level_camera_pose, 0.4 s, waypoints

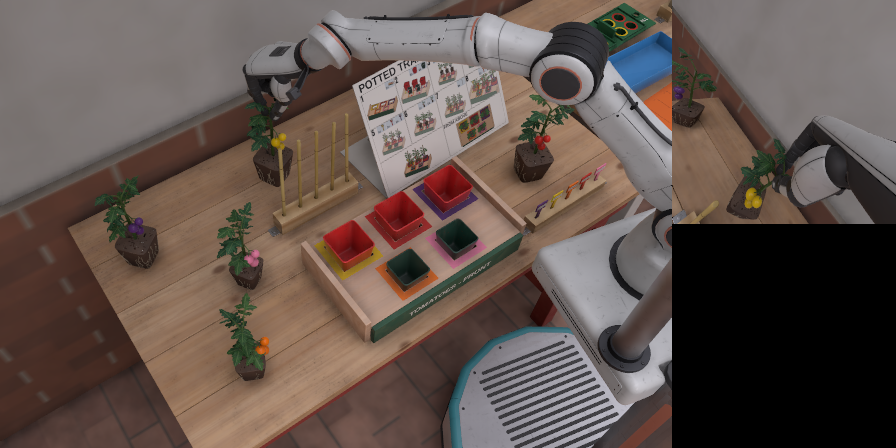R -140 1063 1053, -7 100 4, -84 -8 53, 0, tips 22 55 177, 23 79 178, 9 63 92, -14 60 82, -31 58 75. Base. Camera 2119, 0 82 58, 100 0 0
R465766513493600504416492553000t500500500i500500500m500500500r500500500l500500500 B500500500

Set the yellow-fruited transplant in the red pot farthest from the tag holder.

R468743515493600505418492557000t501510497i501491497m500500497r500501497l500501498
